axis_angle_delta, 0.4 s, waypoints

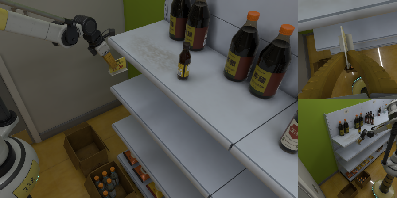R 362 529 1262, 28 28 -92, 71 -71 0, 0. Camera 697 -390 1946, -13 72 -68, 98 18 0

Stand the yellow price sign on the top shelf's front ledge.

position: 6.5 -0.1 6.4; rotation: 0.08 -0.69 -0.71 0.7; gripper: 0.0
